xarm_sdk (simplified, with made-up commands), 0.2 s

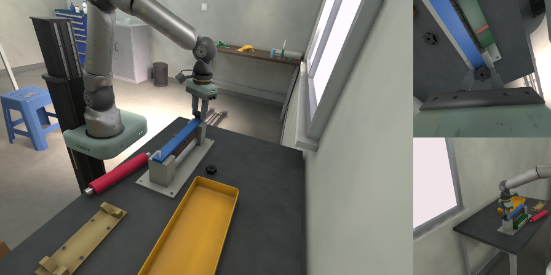R 479 37 929, 0 0 -100, -91 40 0, 35. Camera 738 -616 1270, -27 80 -53, 92 37 10
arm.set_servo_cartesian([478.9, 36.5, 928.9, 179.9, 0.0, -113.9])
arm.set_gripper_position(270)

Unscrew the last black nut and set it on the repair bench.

arm.set_servo_cartesian([478.9, 36.6, 928.8, 179.9, 0.0, -86.9])
arm.set_gripper_position(0)
